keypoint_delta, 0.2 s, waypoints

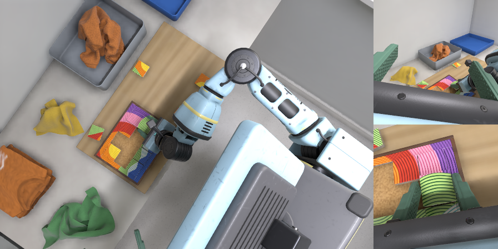R -145 933 57, -58 70 41, 57 -1 82, 49. L -168 594 -236, -29 7 95, 93 25 27, 110. Base. Camera 993, 1 100 6, 100 -1 0

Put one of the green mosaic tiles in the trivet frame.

R500501498502500503497501495 L500499500501501500501501501 B500500500
